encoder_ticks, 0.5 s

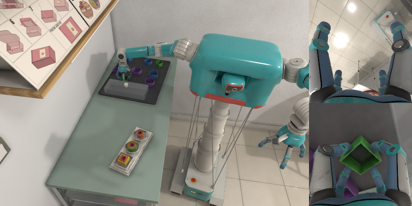R joints -49 38 57 67 63 -81 -6, -145 -746 882, 1 0 -100, 35 -94 0, 53, tips 0 -33 123, 33 0 123, 0 34 123, -33 0 123. L joints 87 54 -60 94 -81 104 -31, 473 213 1224, 0 0 -100, 0 -100 0, 126, tips 0 73 123, 73 0 123, 0 -73 123, -73 0 123. Torso joints 581. Base. Camera 1078 -105 1929, -68 -22 -69, -31 95 1
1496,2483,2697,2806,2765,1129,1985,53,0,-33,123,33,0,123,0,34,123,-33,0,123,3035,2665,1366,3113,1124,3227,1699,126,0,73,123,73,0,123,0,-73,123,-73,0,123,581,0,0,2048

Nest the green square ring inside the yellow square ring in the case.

1456,2489,2728,2862,2789,1086,2011,36,0,-22,120,16,0,118,0,16,118,-16,0,118,3035,2665,1366,3113,1124,3227,1698,126,0,73,123,73,0,123,0,-73,123,-73,0,123,581,0,0,2048
